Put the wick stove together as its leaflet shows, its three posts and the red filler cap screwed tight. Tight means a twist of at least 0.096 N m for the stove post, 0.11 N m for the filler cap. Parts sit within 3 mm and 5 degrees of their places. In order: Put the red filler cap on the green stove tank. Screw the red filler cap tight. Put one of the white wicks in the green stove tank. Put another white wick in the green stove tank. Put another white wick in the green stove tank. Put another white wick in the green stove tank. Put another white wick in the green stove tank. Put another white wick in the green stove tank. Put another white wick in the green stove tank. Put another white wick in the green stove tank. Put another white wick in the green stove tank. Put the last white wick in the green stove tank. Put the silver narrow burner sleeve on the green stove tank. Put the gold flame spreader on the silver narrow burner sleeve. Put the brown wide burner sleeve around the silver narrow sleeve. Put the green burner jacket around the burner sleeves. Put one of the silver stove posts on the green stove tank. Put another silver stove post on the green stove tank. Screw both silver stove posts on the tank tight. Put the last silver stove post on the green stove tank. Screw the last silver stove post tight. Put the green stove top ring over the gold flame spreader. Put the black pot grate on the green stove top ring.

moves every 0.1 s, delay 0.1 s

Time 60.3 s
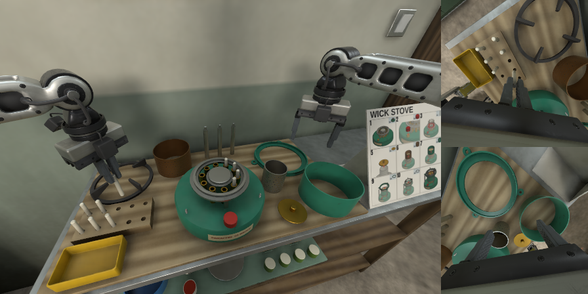C535 R568569357500600500589500455090e603520294 L438572327500600500547500589009e390516272

L549481518e536488529
L550485518e539490528
L550488518
L550490518
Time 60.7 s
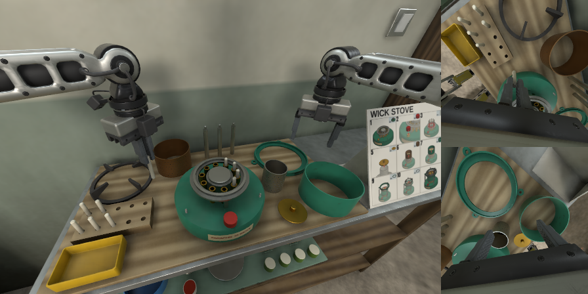C535 R568569357500600500589500455090e603520294 L459565334500600500546500589009e407512284

L551493518
L552494519
L551495519
L549498519
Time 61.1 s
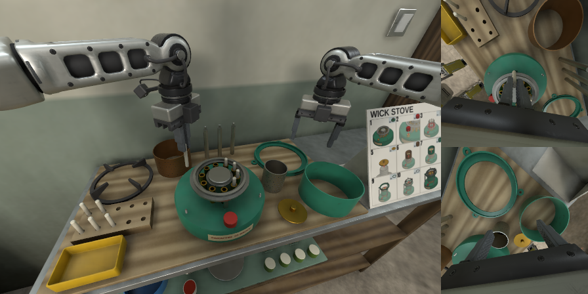C535 R568569357500600500589500455090e603520294 L481562342500600500546500589009e429512292

L545501517
L531505512
L516507507
L505505504
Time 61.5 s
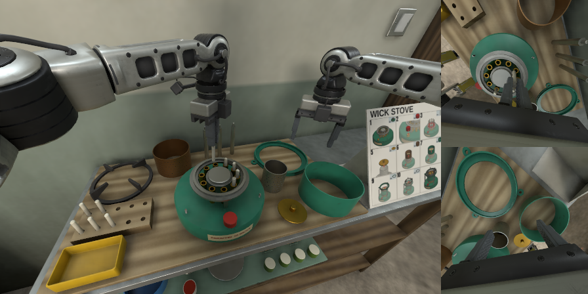C535 R568569357500600500589500455090e603520294 L496564347500600500547500589009e446514295

hold
hold
hold
L500507500
L500513501
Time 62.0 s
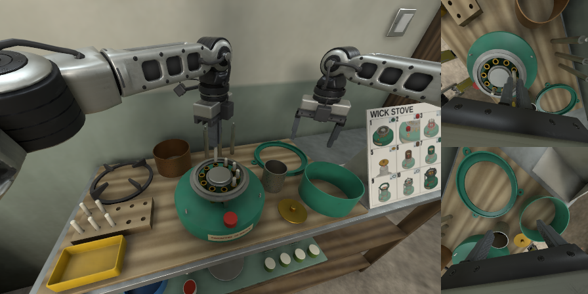C535 R568569357500600500589500455090e603520294 L496564347500600500547500589009e446515295

L500515501
L500515500
L500520500
L500524500
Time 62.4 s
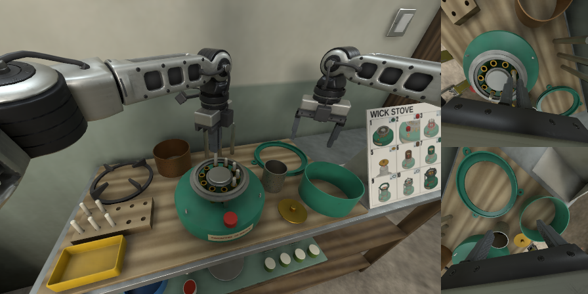C535 R568569357500600500589500455090e603520294 L496571347500600500546500589009e446519296

L500522500
L500518500
L500511501
hold
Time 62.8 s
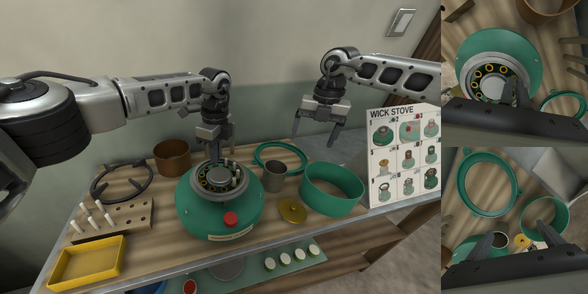C535 R568569357500600500589500455090e603520294 L496580347500600500547500589009e445522296

hold
hold
L500501500500500500508
hold
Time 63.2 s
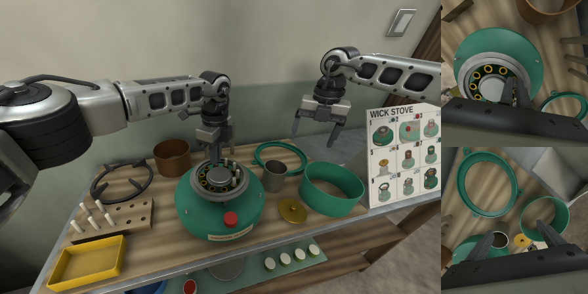C535 R568569357500600500589500455090e603520294 L496580347500600500547500588017e445522296

hold
hold
L500494500
L500484501
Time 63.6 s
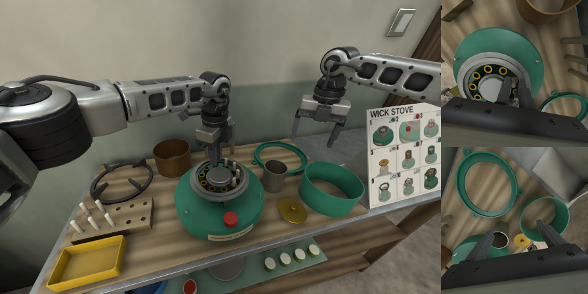C535 R568569357500600500589500455090e603520294 L496580347500600500547500589017e445522296

L496480498
L488485492
L476491486
L465495480e454488492
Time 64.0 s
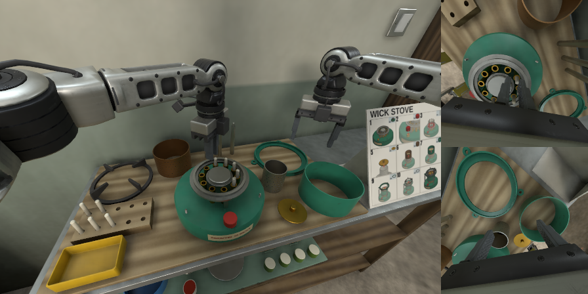C535 R568569357500600500589500455090e603520294 L491573344500600500547500588017e437518295

L457498476500500500509e447489488
L454501474e447493484
L454502474
L454504474
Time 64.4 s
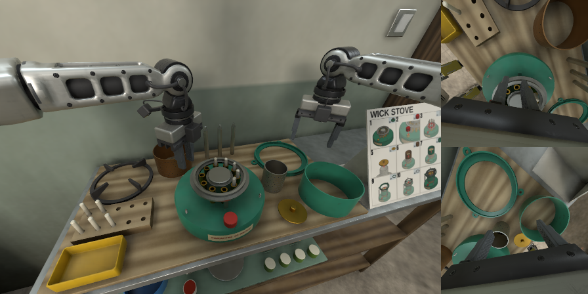C535 R568569357500600500589500455090e603520294 L472573334500600501547499588026e415514289

L454505474
L454506474
L455508474
L455510474
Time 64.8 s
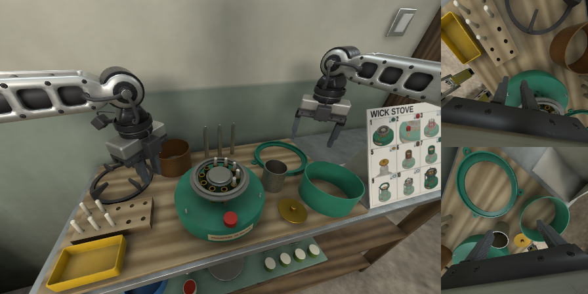C535 R568569357500600500589500455090e603520294 L452575323500600501547499588026e396516277

L456512475e465507466
L457516476e469507465
L463522479
L474528485
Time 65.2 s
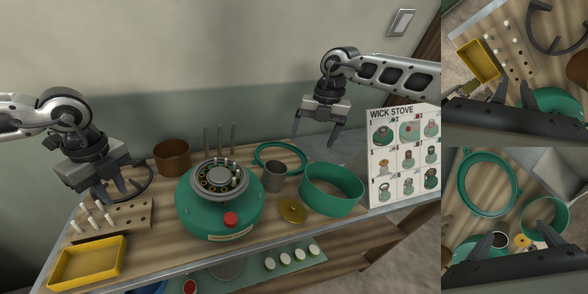C535 R568569357500600500589500455090e603520294 L434582313500600501547499588026e382520263

L485530491
L494527497
L499518499
L500508500
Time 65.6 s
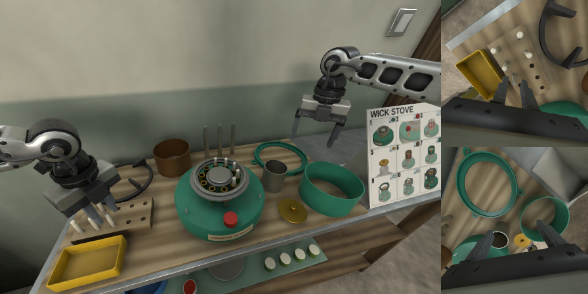C535 R568569357500600500589500455090e603520294 L430593310500600500547500588026e380525260

hold
hold
hold
L500500500500500500481
hold
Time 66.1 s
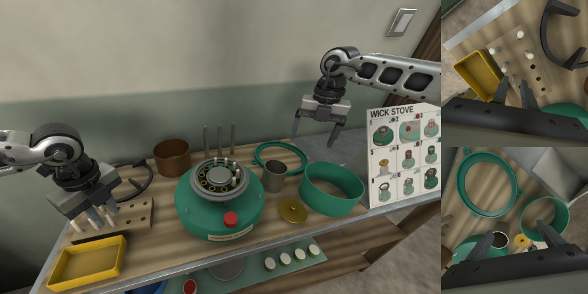C535 R568569357500600500589500455090e603520294 L430594310500600500547500588009e380525260

hold
hold
L500493500500500500497
L500480500
L503467501
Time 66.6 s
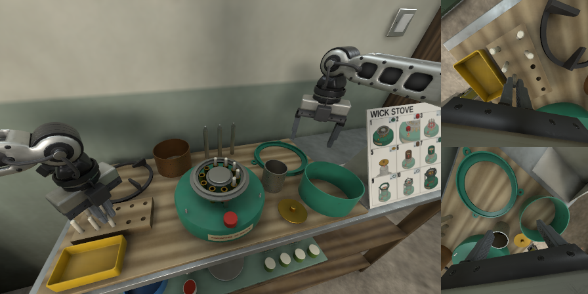C535 R568569357500600500589500455090e603520294 L430592310500600500547500588009e380524260

L510459502
L521459504e511479511
L534465506e519478521
L545473508e526481529
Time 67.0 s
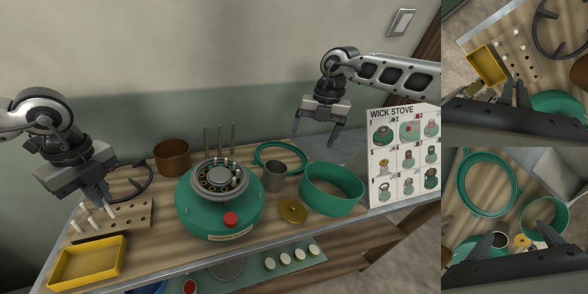C535 R568569357500600500589500455090e603520294 L436575312500600501547499588009e384516264

L550480509e532484532
L551484509e535486531
L552487510e537488529
L553489510e541489528
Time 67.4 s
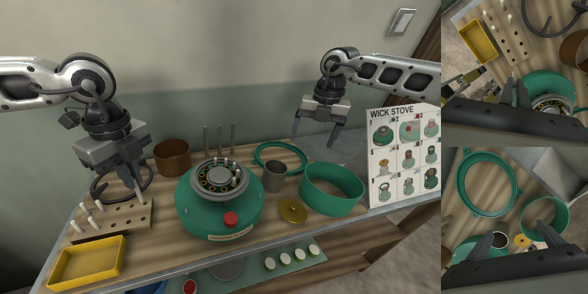C535 R568569357500600500589500455090e603520294 L458566315500600500547500588009e399509278

L553491510e542492525
L553493509e545494523
L554495509e547496520
L553497510e548498517
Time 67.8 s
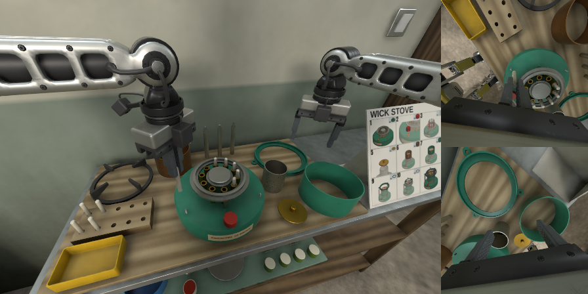C535 R568569357500600500589500455090e603520294 L481563319500600500547500588009e419507288

L550499510e547500513
L540502507
L525506504
L511507503
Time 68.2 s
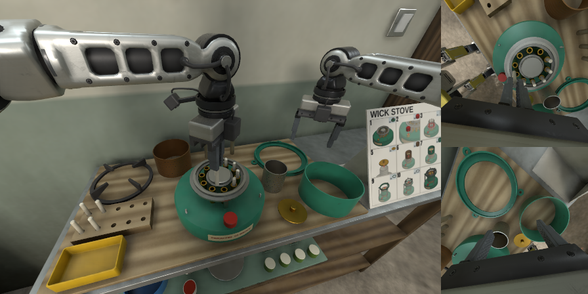C535 R568569357500600500589500455090e603520294 L500563322499600500547500588009e436507292

hold
hold
L500500500
hold
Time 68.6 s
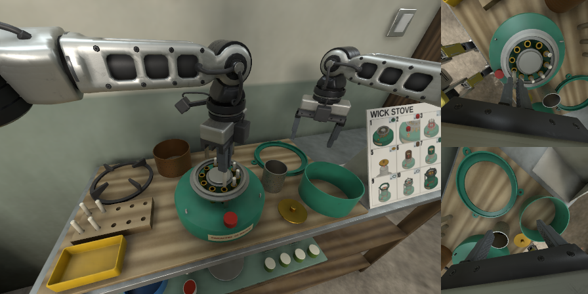C535 R568569357500600500589500455090e603520294 L502564323500600500547500588009e436508292

L500503500
L500509500
L499514501
L499515501
L500517500
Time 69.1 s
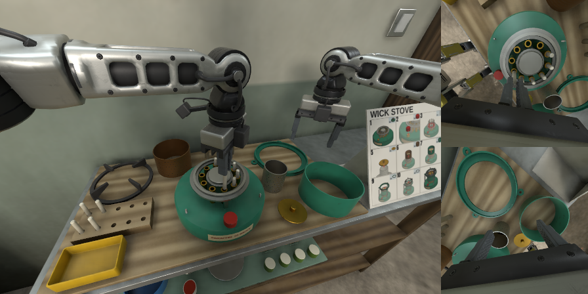C535 R568569357500600500589500455090e603520294 L502569323500600500547500588009e436510293

L500522500
L500524500
L500521500
L500514500
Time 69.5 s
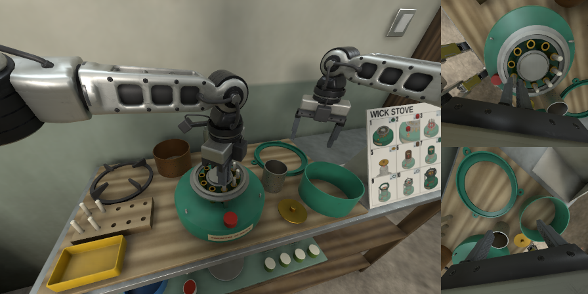C535 R568569357500600500589500455090e603520294 L502578323500600500547500588009e436515294

L500507500
hold
hold
L500501500500500500508
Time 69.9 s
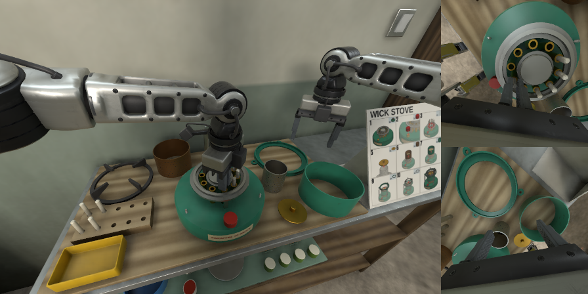C535 R568569357500600500589500455090e603520294 L502580323500600501547500588009e436515295

hold
hold
hold
L500494500
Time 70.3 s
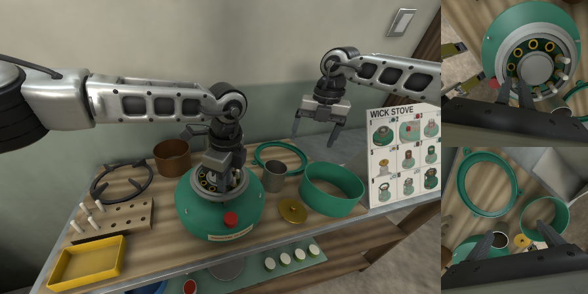C535 R568569357500600500589500455090e603520294 L502580323500600501547500588017e436515295

L500483500
L494479500
L482484499
L467492499
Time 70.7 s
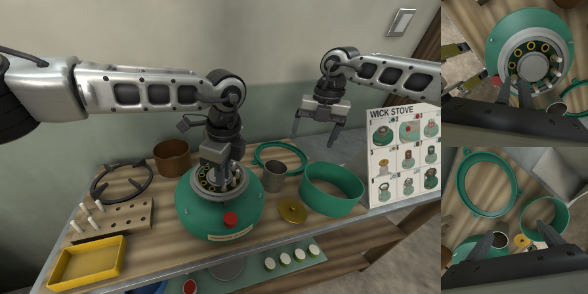C535 R568569357500600500589500455090e603520294 L498574323500600501547499588017e433512293

L454497499
L447499498499500500509e454497485
L444500498e454497481
L444502498
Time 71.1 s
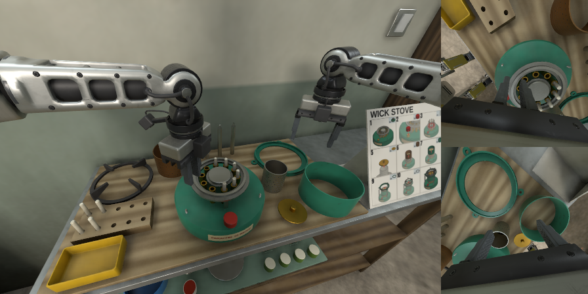C535 R568569357500600500589500455090e603520294 L477573322500600500547500588026e414511287

L444504498
L444504497
L444506497
L445508498
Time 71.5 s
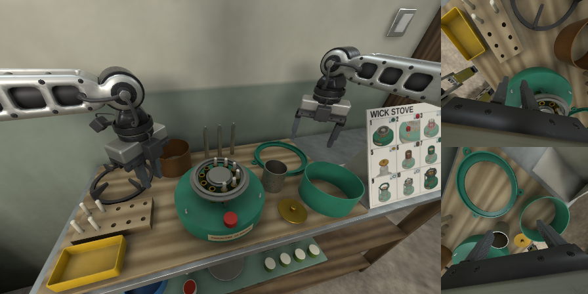C535 R568569357500600500589500455090e603520294 L453574322501600500547500588026e396514277

L445509498
L445511498e473509472
L446514498e476509472
L453520499e482511478
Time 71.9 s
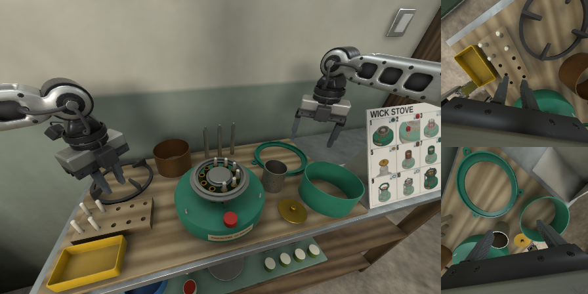C535 R568569357500600500589500455090e603520294 L429579321500600500547500588026e384519265

L465528499e487513484
L478531499
L491528500
L498519500
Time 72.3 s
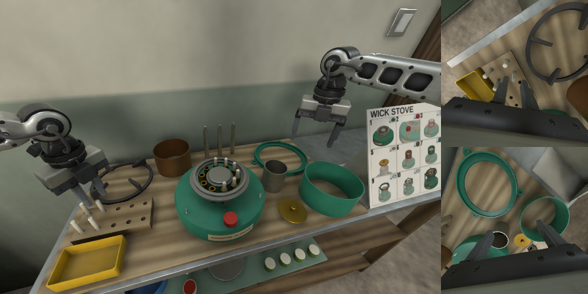C535 R568569357500600500589500455090e603520294 L419591320500600500547500588026e380524261

L500509500
hold
hold
hold
L501500500500500500481
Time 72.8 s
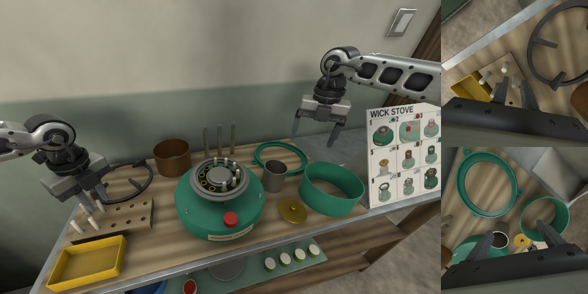C535 R568569357500600500589500455090e603520294 L418594320500600500547500588026e380525261

hold
hold
hold
L500493500
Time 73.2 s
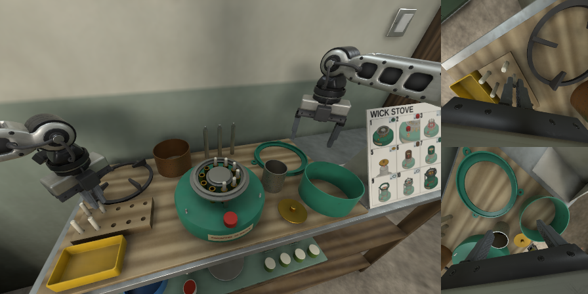C535 R568569357500600500589500455090e603520294 L419594320500600500547500588009e380525261

L500480500500500500497
L503466501
L508456503
L519456507e510479509
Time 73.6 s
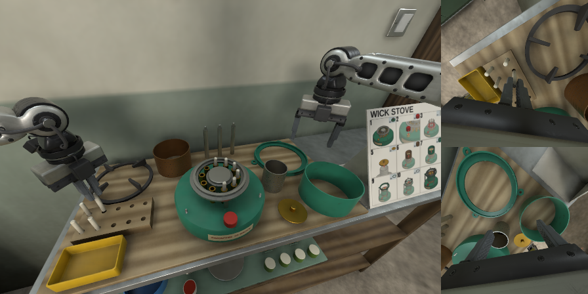C535 R568569357500600500589500455090e603520294 L420581321500600500547500588009e381520261

L533463511500500500500
L544473514
L549481516
L550486517
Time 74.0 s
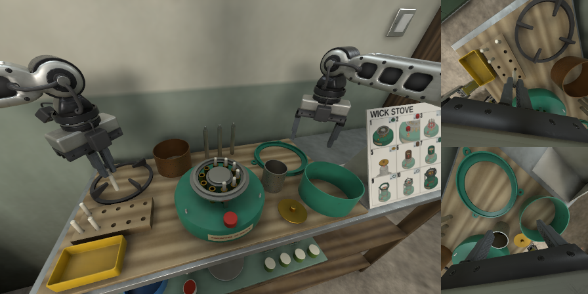C535 R568569357500600500589500455090e603520294 L437568326500600500547500588009e391513271

L552489517
L552492517e539491528
L552494517e542492526
L552496517e544496524
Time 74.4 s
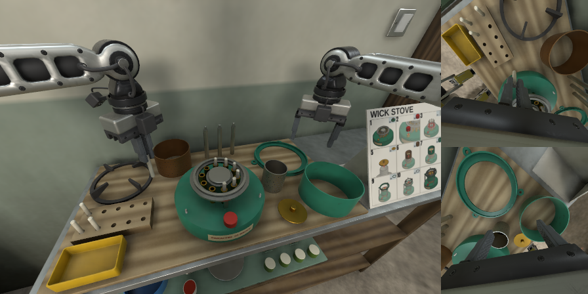C535 R568569357500600500589500455090e603520294 L460564334500600500547500588009e408510284

L552497517e546499521
L551498517
L550498516
L541501513
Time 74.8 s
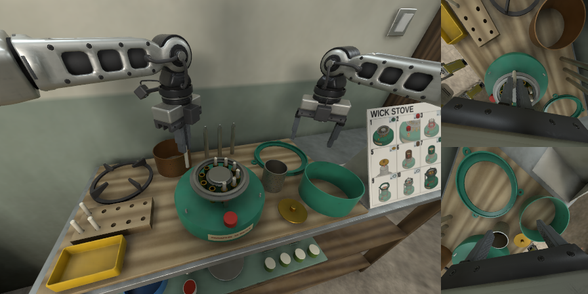C535 R568569357500600500589500455090e603520294 L482563341500600499547501588009e429510292

L527504509
L513504505
L504502502
hold
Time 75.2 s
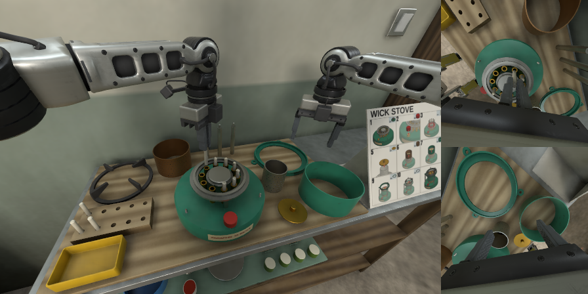C535 R568569357500600500589500455090e603520294 L489564343500600500547500588009e437511294

hold
hold
L500506501
L500512501
L500516500
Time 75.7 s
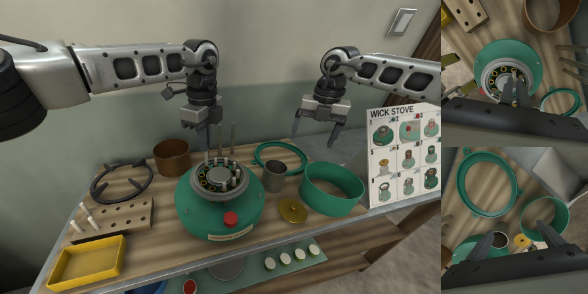C535 R568569357500600500589500455090e603520294 L489567343500600500547500588009e437513294

L500516500
L500520500
L500523500
L500523500
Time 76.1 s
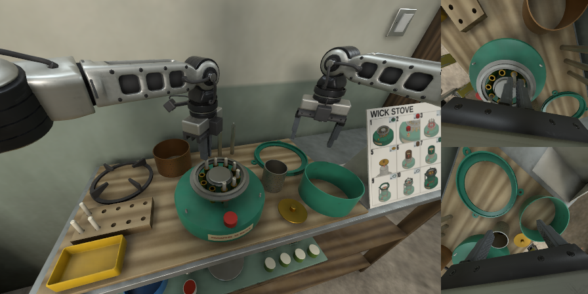C535 R568569357500600500589500455090e603520294 L489575343500600500547500588009e436517295

L500518500
L500511500
hold
hold
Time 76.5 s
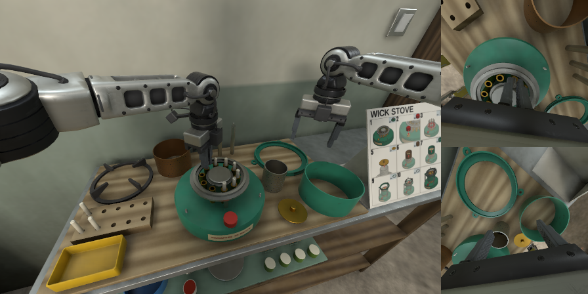C535 R568569357500600500589500455090e603520294 L489580343500600500547500588009e436519295

L500501501500500500508
hold
hold
hold
L500494499
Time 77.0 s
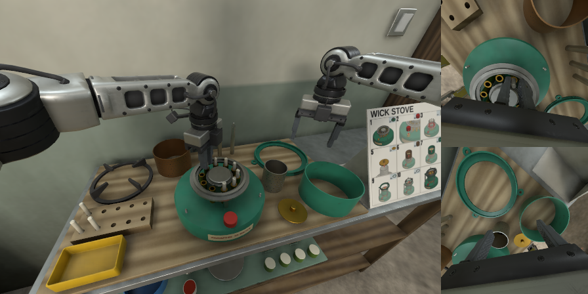C535 R568569357500600500589500455090e603520294 L489580343500600500547500588017e436519295

L500484500
L495479498
L488484493
L476491487
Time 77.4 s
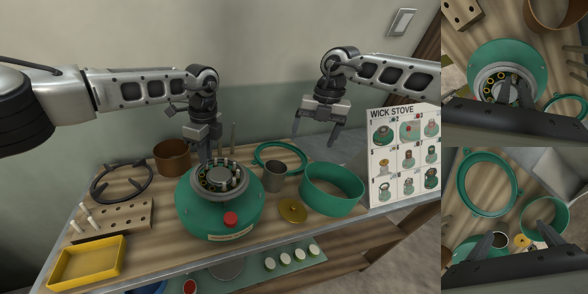C535 R568569357500600500589500455090e603520294 L488574343500600500547500588017e433516294

L463496481
L455499477500500500509e451491483
L453500476
L454501475
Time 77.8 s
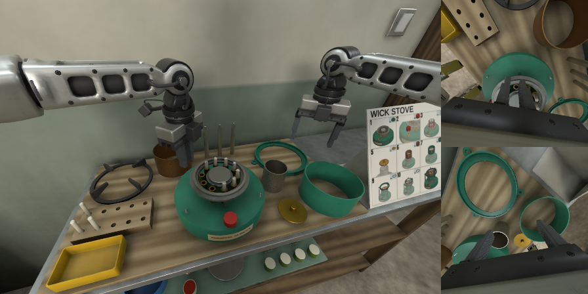C535 R568569357500600500589500455090e603520294 L472573334500600501547499588026e413512287

L453504475
L452505476
L453506476
L454508475e464504467
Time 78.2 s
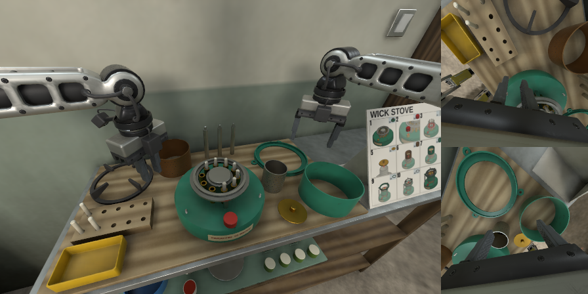C535 R568569357500600500589500455090e603520294 L452574324500600501547499588026e394514275

L454510476
L454512476
L455516477
L462522480
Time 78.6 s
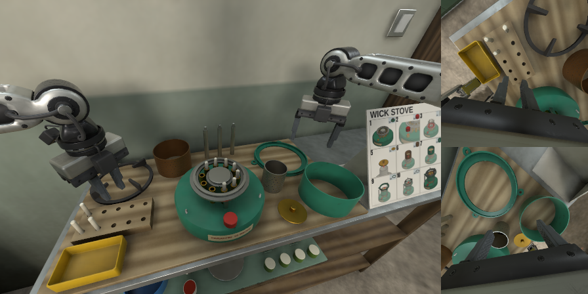C535 R568569357500600500589500455090e603520294 L432579314500600501547499588026e380518259

L473528486
L484530492
L493527497
L499519499
